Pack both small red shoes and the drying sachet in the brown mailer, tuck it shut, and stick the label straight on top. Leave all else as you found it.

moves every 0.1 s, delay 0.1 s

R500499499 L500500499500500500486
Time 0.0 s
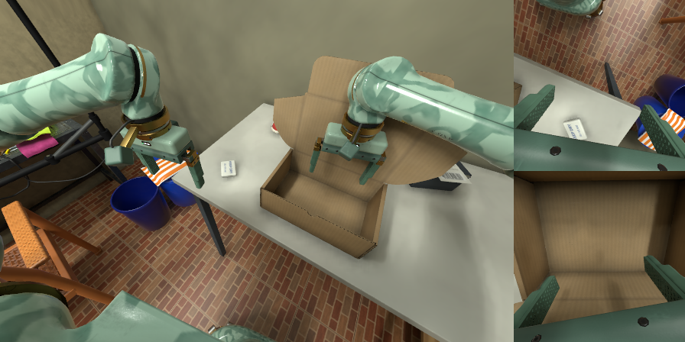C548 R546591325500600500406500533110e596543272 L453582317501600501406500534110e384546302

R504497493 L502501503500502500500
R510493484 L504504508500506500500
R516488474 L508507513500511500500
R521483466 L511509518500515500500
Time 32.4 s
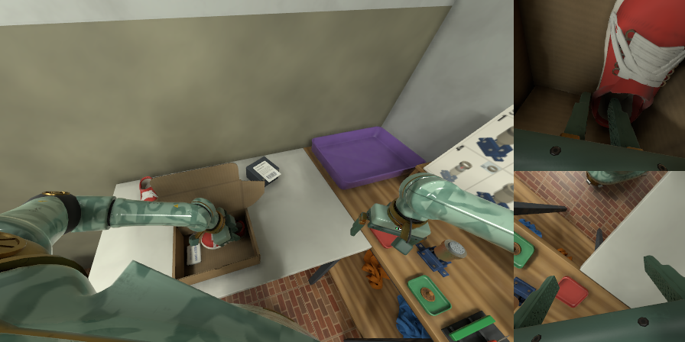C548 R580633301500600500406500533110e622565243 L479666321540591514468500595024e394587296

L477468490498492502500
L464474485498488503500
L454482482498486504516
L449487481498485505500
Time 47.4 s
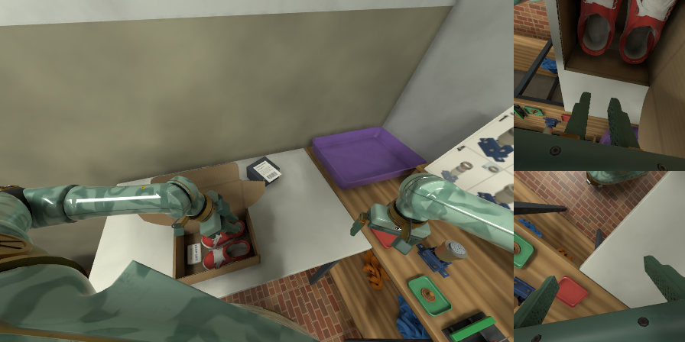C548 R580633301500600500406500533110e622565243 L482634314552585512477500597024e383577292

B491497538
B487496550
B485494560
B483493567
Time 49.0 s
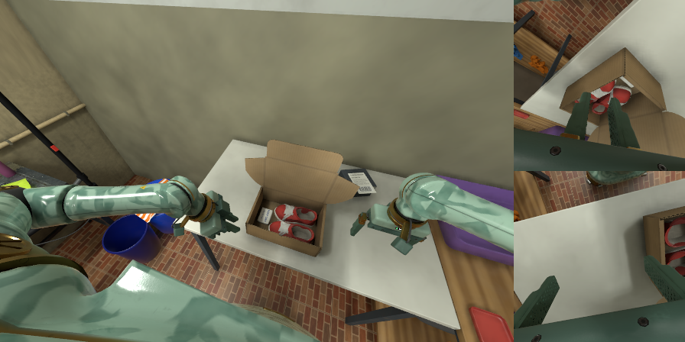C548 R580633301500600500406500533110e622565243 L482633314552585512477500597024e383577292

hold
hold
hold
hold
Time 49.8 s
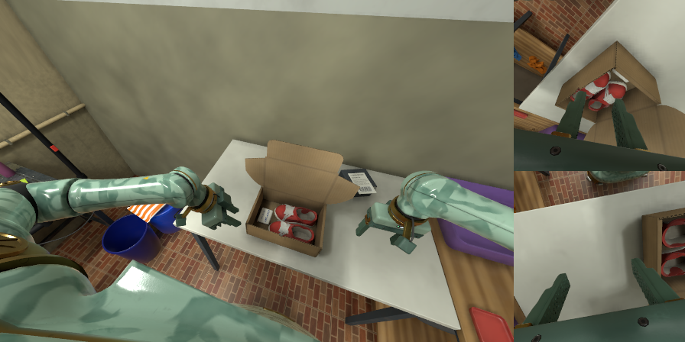C548 R581631304498600503403498523070e622565243 L483629323552585511482498598035e385576296

R503490516504482502465 L505478547502509503500
R503489518505482502500 L505477547501511503500
R503489519505483502500 L505477546501512503500
R503489519505483503500 L504477546501513504500
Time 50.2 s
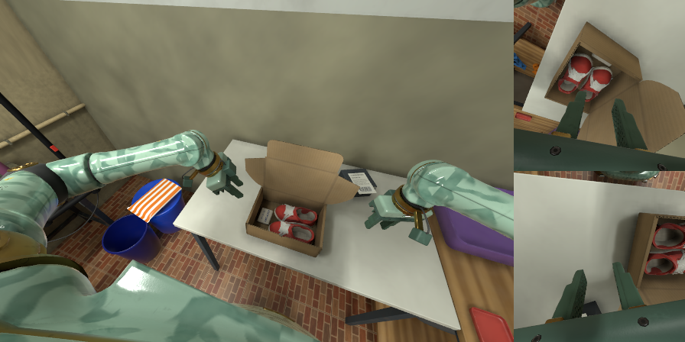C548 R582627311494599508400494496035e622564245 L485620343549587505498496600035e394574306

R503488519506482503500 L504478547500514505500
R503488520506482502500 L504480547499515505500
R503488520506483502500 L504487546499515504500
R503488520506483502500 L504494544499514504500
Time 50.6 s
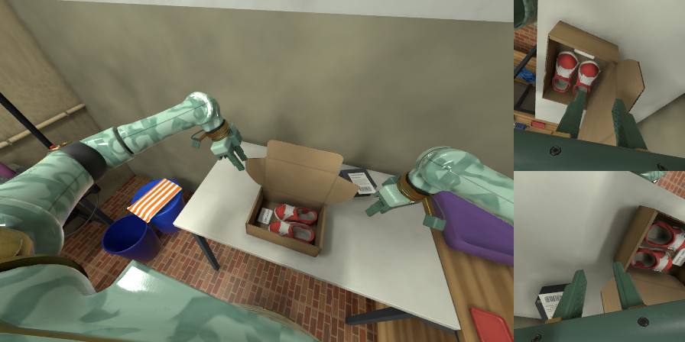C548 R583623319488598513404492472035e621564246 L487612361544590494518497598035e405571315

R502488518506483502500 L502504532499511504500
R502489517506482502500 L501510520500508503500
R502490516506482501500 L500509509
R501490516507483501500
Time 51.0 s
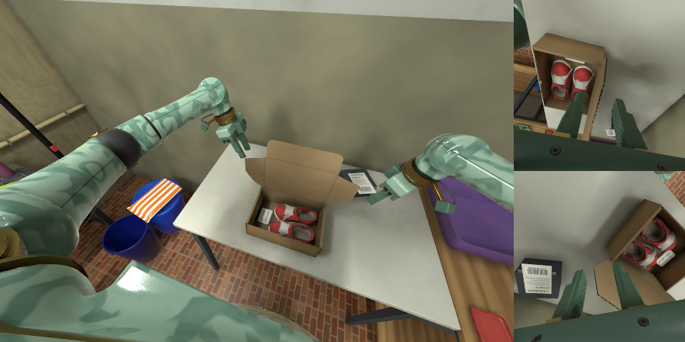C548 R584618327481597517415492447035e619564249 L488614373539591486534500594035e421568323

R500491515506483502500
R499492514505482502500
R498494514505482502500
R498495514505483502500
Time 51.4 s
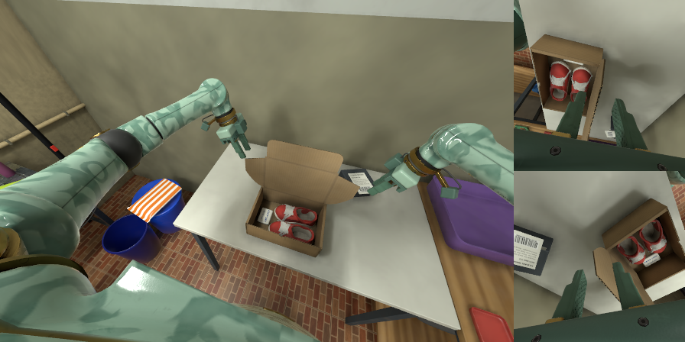C548 R584614334472594519435496424035e616565254 L488614373539591487533500594035e422568323

R496497512505482502500
R494499510504482502500
R493501508503484502500
R494501506503486502500
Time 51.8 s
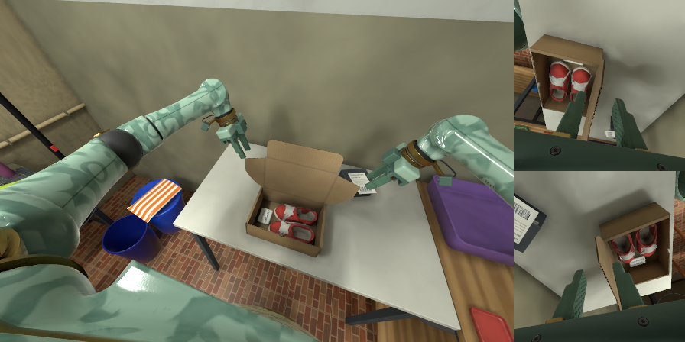C548 R582614339464592515457498410035e612566259 L488614373539591487533500594035e422569323

R495501504502490501500
R497500502501494501500
hold
hold
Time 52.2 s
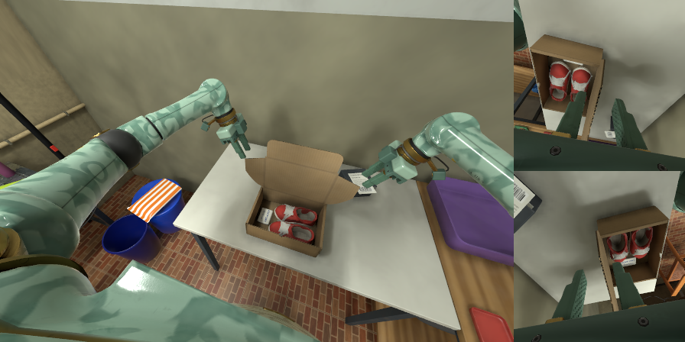C548 R580614341461591513467499406035e610567261 L488614373539591487533500594035e422569323

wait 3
L499499499
hold
L499499499
hold
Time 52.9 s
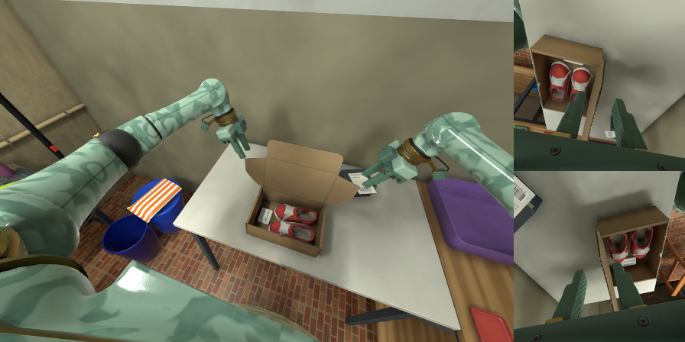C548 R580614341461591513466500406035e610567261 L487614373539591487533500594035e422568323

hold
R494510501 L504509500
R488521502 L508519500500501500500
R485530503 L512526498
R485532504 L513528496
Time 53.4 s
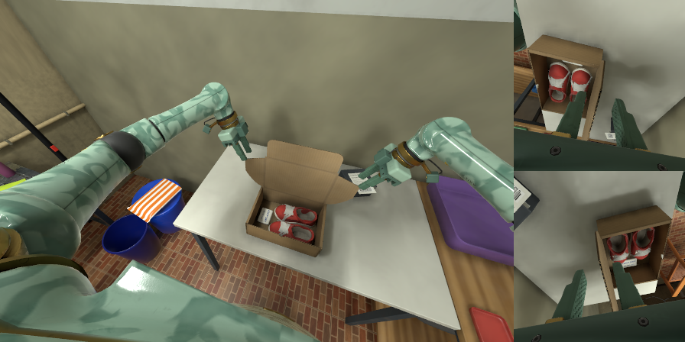C548 R577620341461591513466499406035e607571262 L490620373538591486534500594035e426572323

R487529503 L511525496
R490521502 L507519496
R494511501 L504510498
L501503499
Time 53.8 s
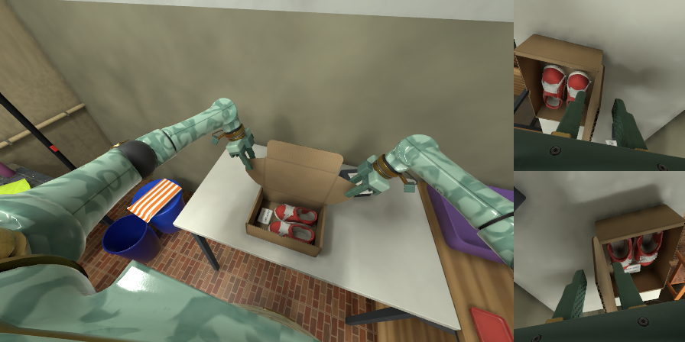C548 R572631343461591513467499406035e602575264 L494630372538591486534500594035e429576321

hold
R500500499500500499465 L500499499500500500465
hold
L500499500
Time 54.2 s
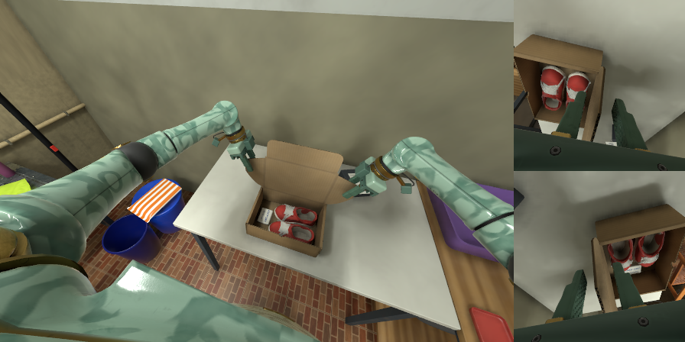C548 R572632343462591513466500406035e602575264 L494630372538591486534500594026e429576321

R500499500
L499499500500499500500
R500499498501503500500 L499499498500496500500
R499499496501507500500 L499499496500492500500
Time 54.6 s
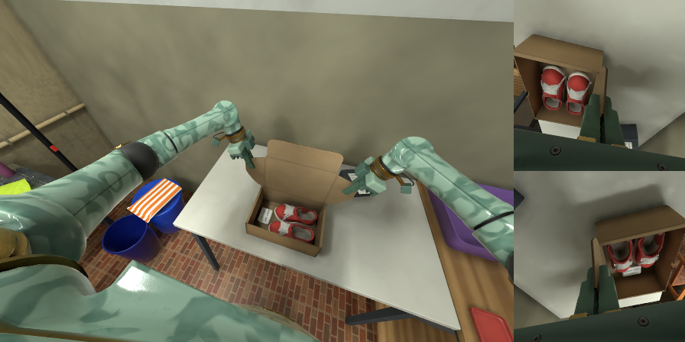C548 R572632343462592513466499406002e603575263 L494630372539591487533500594002e428576321

R498499494501512500500 L498499494500488500500
R496499493501516500500 L498499492500484500500
R496500492500518501500 L498499491500482500500
R495500492500519501500 L499500490499481500500
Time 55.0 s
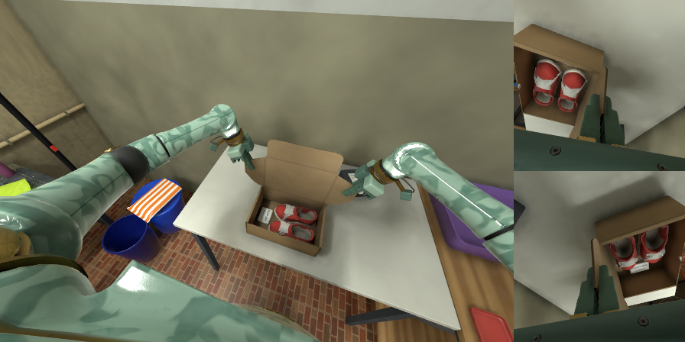C548 R571632340466591522448501415002e608577257 L493630369541591496513499599002e420577318

R494499493500520500500 L500500491499481500500
R494499493500520500500 L500500491499481500500
R494500494501519500500 L501500490500481500500
R493500494501519500500 L501500490500480500500
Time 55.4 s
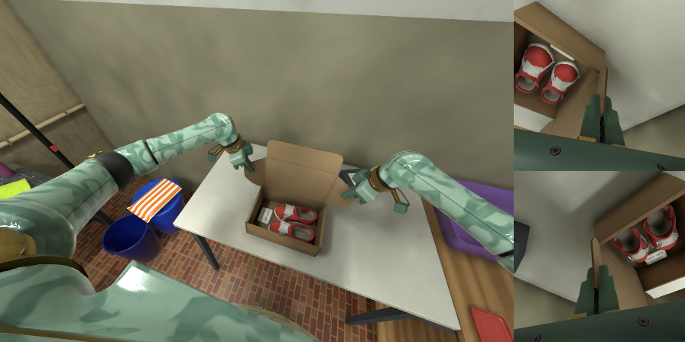C548 R569632338472591530428501431002e610577254 L493630366541591506488499599002e415578316

R493500495500519500500 L502500491499480500500
R493500495500519500500 L503500492499481500500
R492500496500519500500 L504500492499481500500
R492500496500519500500 L504500491500481500500
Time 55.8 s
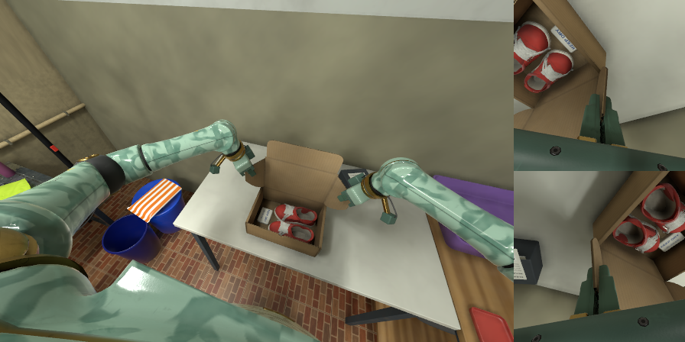C548 R566632335483591538409501458002e611579251 L494630362538591520456499590002e411579314

R491500496501519500500 L504500491500482500500
R491501496502518500500 L504500491501482499500
R490501496504518499500 L505501490502481499500
R490502495505518499500 L505502490503482498500
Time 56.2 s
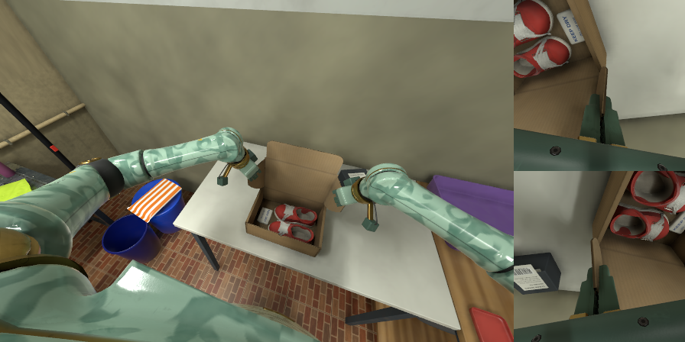C548 R563632334495590544401501486002e609582252 L496630359531590531432498574002e412582313

R490502496505518499500 L505502490503483498500
R490503496505517500500 L505502490503482497500
R490504496507517500500 L506503490504483496500
R490505495508516499500 L506504490506484496500
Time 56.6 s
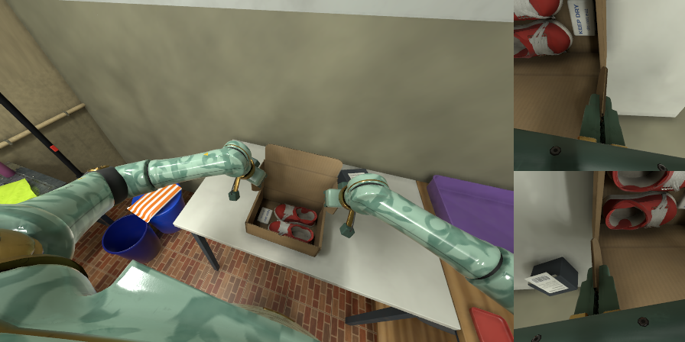C548 R559633332508586550401502514002e604587252 L498631355525586545414498551002e415587310

R489506495509515499500e486515500 L505504489507484495500
R490507494510514499500 L504506489508486494500
R492510491513508497500 L501508488511493494500
R493513488516502494500 L498511487515498494500
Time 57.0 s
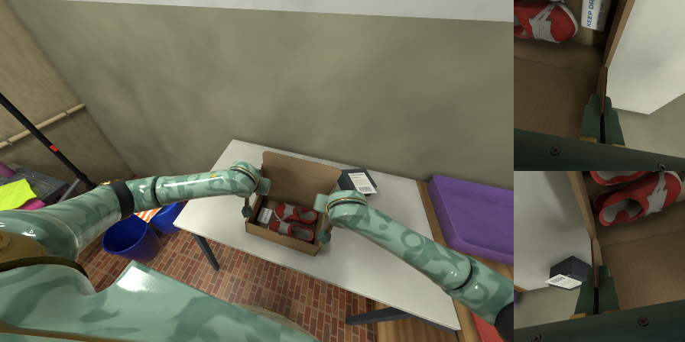C548 R555635330522578559407499537002e599594250 L499634351520577560405501530002e416594305

R494515486518499493500 L497513486517500494500
R494516487518499493500 L497514486517501495500
R495517489518499493500e494512486 L497515488518501495500e492510483
R496518490517499493500e492511489 L498516490517501494500
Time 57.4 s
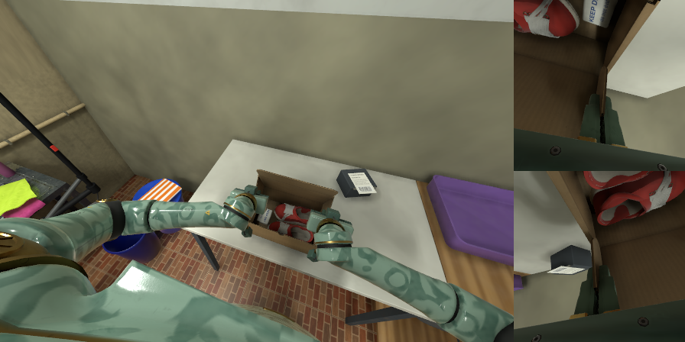C548 R553641325529557577407497537002e597600243 L498639346526557578405502530002e411600296

R496517492515499493500e490511491 L499515492515501495500
R496515493513500494500e489511493 L499513492513501496500
R497511495509500496500 L500510494509501498500
R498507497504499497500 L501506496505501499500
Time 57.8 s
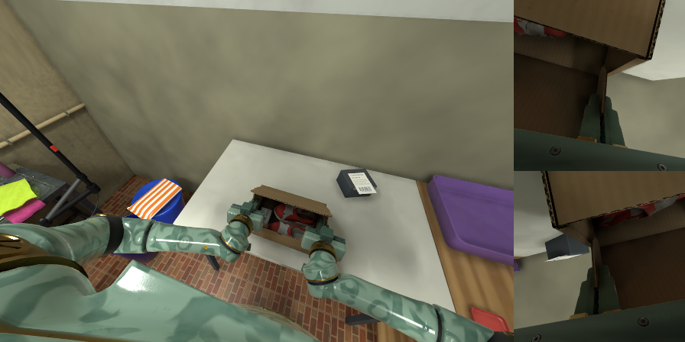C548 R552647322533535588407496536002e593605239 L496645343530535589405503530002e411604291

R498504499501499498500
hold
hold
R499502499499499499533
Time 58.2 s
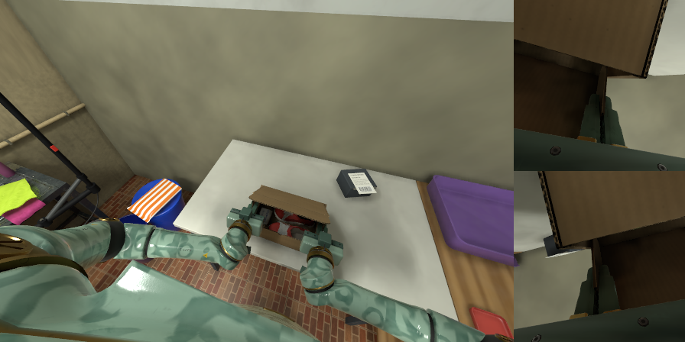C548 R552648322533532589407497536002e593605239 L496646343530532590405503530002e412604290

hold
L502500499
hold
R499500498500500500500
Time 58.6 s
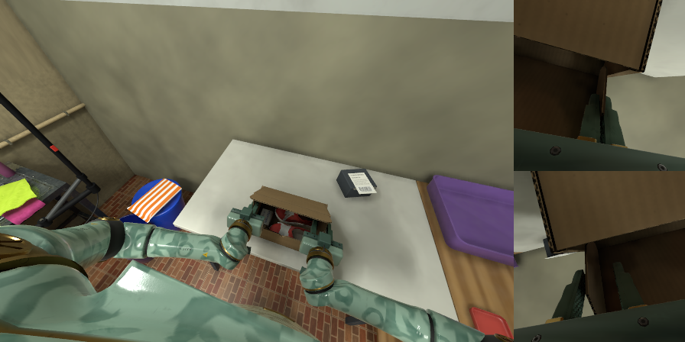C548 R552648322533533589406497535035e593605239 L497646342531534589405503531002e412604290

R497497490
R494493481
R494490476499499503500
R497491477497499508500
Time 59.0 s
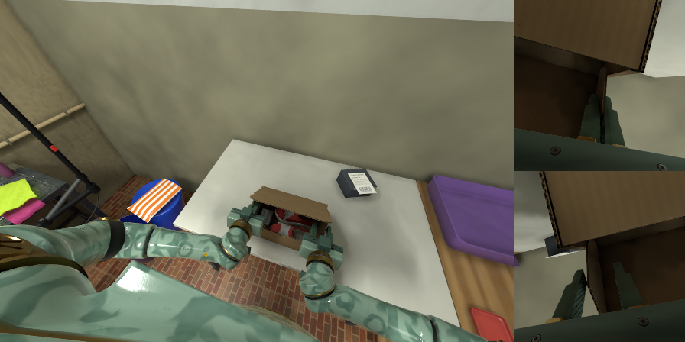C548 R550646316532533589406497535035e594606234 L497646342531534589405503531002e412604290

R500494484496498512500e517492490
R502496491495498515500e520487495
R503497494494497517500
R504497494494497517500
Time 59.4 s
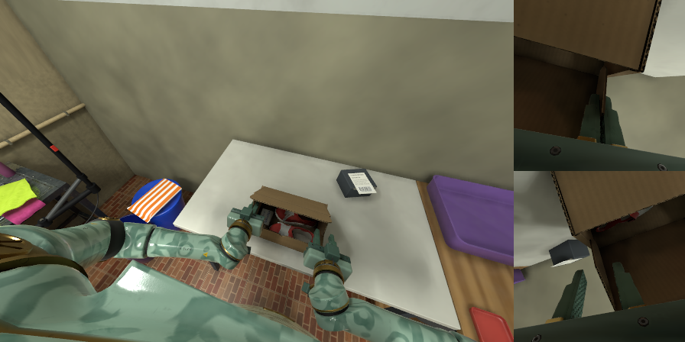C548 R550644310522544587408481533035e602602230 L497647342531534589405503532002e412604290

R504497494494497517500
R504496494494497517500
R504496495494497517500
R504496495494497518500
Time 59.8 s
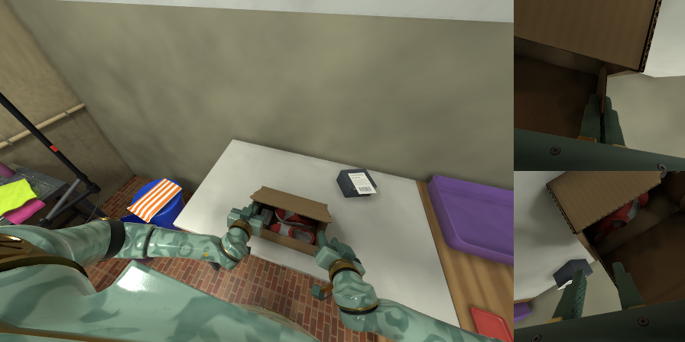C548 R551643307505556583414461532035e611594227 L497647342531534589405503532002e412604290

R504495495494497518500e520477495
R503494495494497517500
R502494497494497517500
R501494497494497517500
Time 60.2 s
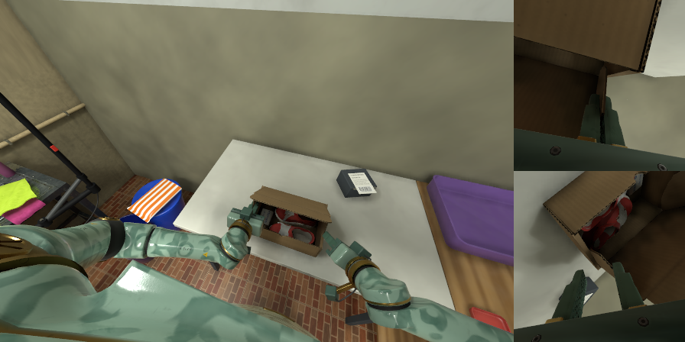C548 R553640305486562577425442533035e619585224 L497646342531534589405503531002e412604290

R501493497494497517500
R501492497494496517500
R500492499494496517500
R499492499494497517500
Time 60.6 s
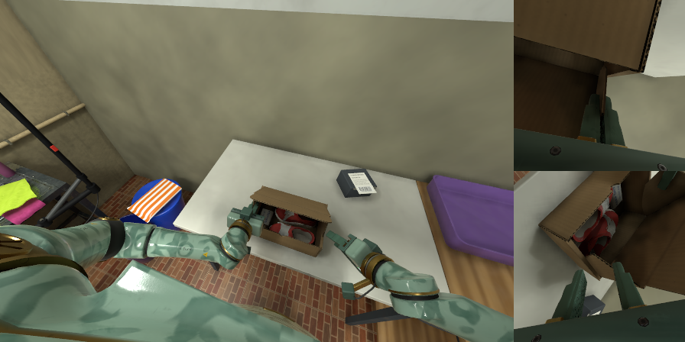C548 R553637304467562571440428535035e624577222 L497646342531534589405503531002e412604290

R499492499494497518500
R499492499494497518500
R498491500494496517500
R498490500494496517500
